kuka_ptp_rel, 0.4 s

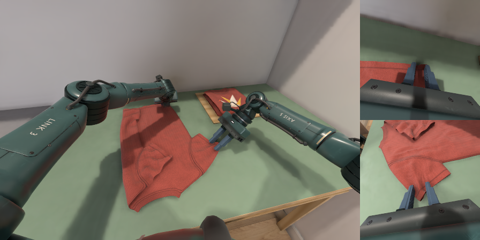R joints 71 22 -75 61 -67 85 -87, 507 -40 18, -35 57 -75, 85 53 0, 28. L joints 88 14 -114 42 65 -49 70, 753 228 18, 63 25 -73, 38 -93 1, 22. Torso joints 301. Base. Head 11 39. Camera 112 17 440, 76 15 -63, 20 -98 0

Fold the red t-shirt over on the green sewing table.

R: PTP_REL {A1 0.03, A2 -0.01, A3 -0.10, A4 0.50, A5 -0.23, A6 -0.31, A7 0.44}
R: GRIP(27.6)
L: PTP_REL {A1 0.10, A2 0.39, A3 -0.08, A4 0.56, A5 -0.24, A6 0.02, A7 0.29}
L: GRIP(21.8)
